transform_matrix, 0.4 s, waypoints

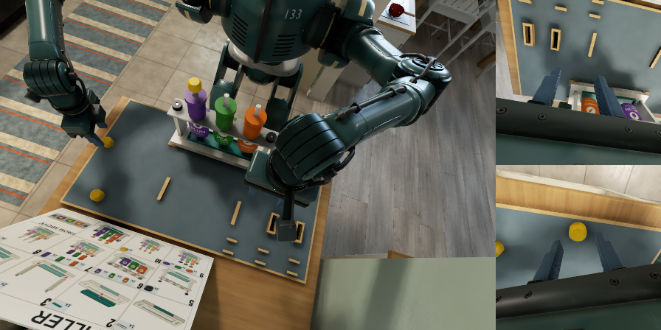R 484 -343 824, 0 0 -100, -93 -36 0, 48. L 559 126 991, 1 0 -100, -6 -100 0, 50. Base. Camera 702 63 1416, -41 2 -91, -28 95 14
right matrix: 0.365 -0.931 -0.003 0.484 -0.931 -0.365 0.000 -0.343 -0.001 0.003 -1.000 0.824; gripper: 0.048
left matrix: 0.998 -0.056 0.006 0.559 -0.056 -0.998 -0.003 0.126 0.006 0.003 -1.000 0.991; gripper: 0.050
base: 0.000 0.000 0.000

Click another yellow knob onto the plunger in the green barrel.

right matrix: 0.363 -0.932 0.000 0.485 -0.932 -0.363 -0.002 -0.342 0.002 0.001 -1.000 0.786
left matrix: 0.998 -0.056 0.006 0.559 -0.056 -0.998 -0.003 0.126 0.006 0.003 -1.000 0.990
